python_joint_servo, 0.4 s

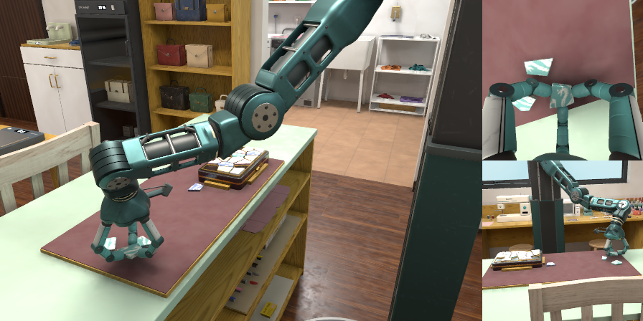R joints -51 39 46 -39 -95 -75, 436 335 26, 1 0 -100, -59 80 0, 34, tips 0 -27 136, 21 12 136, -21 12 136. Torso joints 705. Base. Camera -40 799 506, 40 -83 -40, -90 -44 0
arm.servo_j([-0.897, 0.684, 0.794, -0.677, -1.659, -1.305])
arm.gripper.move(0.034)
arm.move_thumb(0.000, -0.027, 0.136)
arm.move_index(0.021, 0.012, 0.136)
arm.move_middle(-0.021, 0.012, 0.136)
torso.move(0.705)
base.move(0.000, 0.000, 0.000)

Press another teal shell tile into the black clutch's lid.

arm.servo_j([-0.829, 0.460, 1.283, -0.626, -1.886, -1.055])
arm.gripper.move(0.019)
arm.move_thumb(0.000, -0.025, 0.136)
arm.move_index(0.017, 0.010, 0.135)
arm.move_middle(-0.018, 0.011, 0.134)
